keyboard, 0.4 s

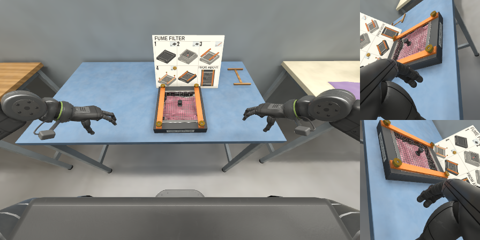R 301 401 264, 0 100 1, -71 0 71, 70, tips 12 -2 105, 20 81 106, 5 81 105, -9 34 55, -18 33 50. L -300 400 247, 0 100 0, -82 0 -57, 70, tips 13 2 105, 20 -81 106, 5 -81 105, -8 -34 55, -18 -33 50. Base. Head 0 55. Camera 553, 0 82 57, 100 0 0

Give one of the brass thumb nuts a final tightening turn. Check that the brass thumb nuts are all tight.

esc
